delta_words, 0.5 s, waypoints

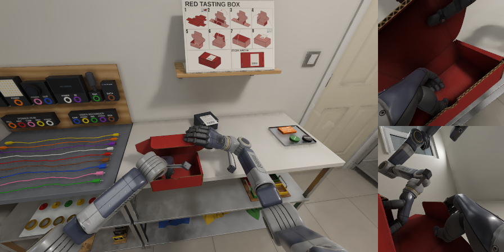R 0 402 461, -96 13 23, -24 -81 -54, 41, tips 13 22 124, 21 80 126, 4 77 126, -12 77 121, -27 79 110. L -80 561 412, 8 100 2, -1 2 -100, 27, tips 15 -26 123, 21 -67 125, 4 -68 124, -13 -70 122, -28 -72 109. Base. Head -7 36. Camera 1397, 0 58 81, 100 0 0

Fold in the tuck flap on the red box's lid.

R left 2 down 5 away 3 tipnear 1 open 14t497483500i501498500m500505500r500505500l500505500 L down 15 tipaway 0 close 4t501496500i500500500m500499501r500500500l500500500 B500500500
